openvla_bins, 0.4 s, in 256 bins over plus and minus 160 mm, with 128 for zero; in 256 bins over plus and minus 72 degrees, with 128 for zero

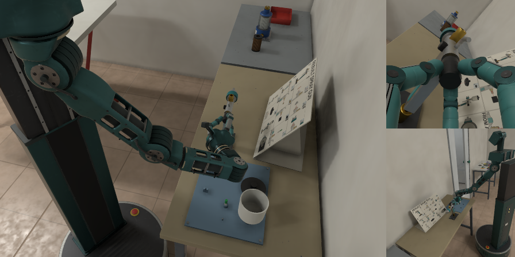R 124 -33 1124, 25 -68 69, 96 8 -27, 21, tips 0 -18 152, 16 9 152, -16 9 152. Base. Camera 1735, 2 -71 -70

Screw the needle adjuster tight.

128 128 128 110 176 79 44 128 126 129 130 130 129 125 130 129 128 128 128
